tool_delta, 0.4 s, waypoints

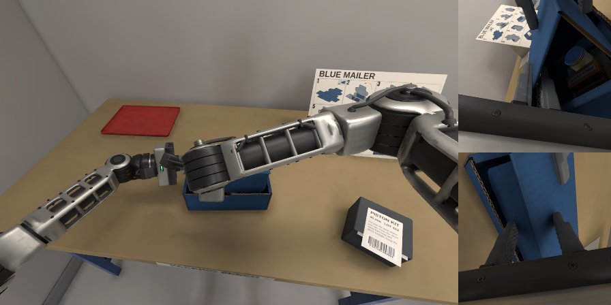R -33 383 291, 0 82 57, 2 -57 82, 49. L -80 401 354, 97 11 22, -2 92 -40, 8. Base. Head 0 46. Camera 526, 0 72 70, 100 0 0

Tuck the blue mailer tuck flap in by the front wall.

R500479503500500501519 L501504500501500502492
